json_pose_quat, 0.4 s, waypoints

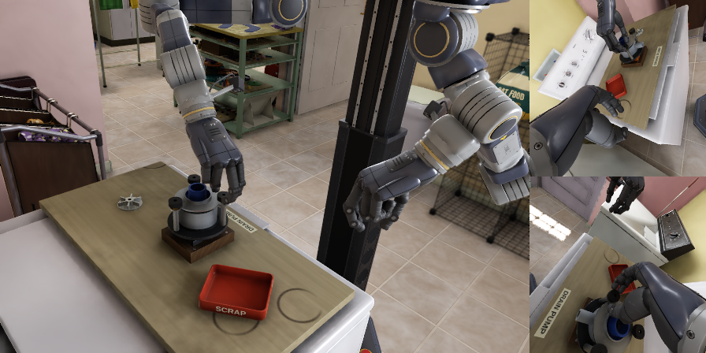R 474 39 148, 0 -1 -100, 10 100 -1, 27, tips 14 26 125, 24 67 125, 6 67 125, -10 42 56, -22 42 51. L 366 295 172, 0 0 -100, -71 70 0, 27, tips 15 -26 124, 24 -68 125, 6 -68 125, -10 -40 66, -21 -39 59. Base. Camera 913 550 567, -64 -59 -49, -71 70 7
{"right": {"position": [0.474, 0.039, 0.148], "rotation": [0.001, 0.050, 0.999, -0.004], "gripper": 0.027, "thumb": [0.014, 0.026, 0.125], "index": [0.024, 0.067, 0.125], "middle": [0.006, 0.067, 0.125], "ring": [-0.010, 0.042, 0.056], "little": [-0.022, 0.042, 0.051]}, "left": {"position": [0.366, 0.295, 0.172], "rotation": [0.002, 0.385, -0.923, 0.000], "gripper": 0.027, "thumb": [0.015, -0.026, 0.124], "index": [0.024, -0.068, 0.125], "middle": [0.006, -0.068, 0.125], "ring": [-0.010, -0.040, 0.066], "little": [-0.021, -0.039, 0.059]}, "base": [0.000, 0.000, 0.000]}

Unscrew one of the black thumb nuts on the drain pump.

{"right": {"position": [0.473, 0.039, 0.147], "rotation": [-0.002, 0.290, 0.957, -0.004], "thumb": [0.014, 0.025, 0.125], "index": [0.024, 0.068, 0.125], "middle": [0.006, 0.066, 0.125], "ring": [-0.010, 0.041, 0.060], "little": [-0.021, 0.040, 0.055]}, "left": {"gripper": 0.028, "index": [0.024, -0.069, 0.125], "middle": [0.007, -0.069, 0.125], "little": [-0.021, -0.040, 0.059]}}
